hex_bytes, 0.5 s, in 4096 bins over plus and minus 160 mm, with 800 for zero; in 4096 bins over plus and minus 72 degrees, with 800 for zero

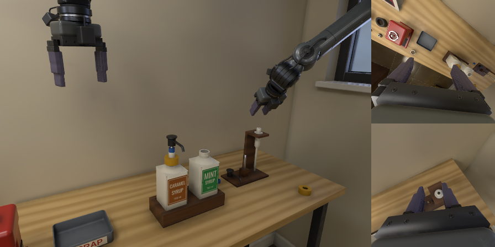R 294 203 921, -14 72 68, 97 -2 23, 44. L -244 56 571, 0 100 4, 62 -3 78, 94. Base. Camera 485, 0 27 96, 100 -2 0

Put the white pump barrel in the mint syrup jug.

8018AB83D7E483083F88D800800800800800800000800800800
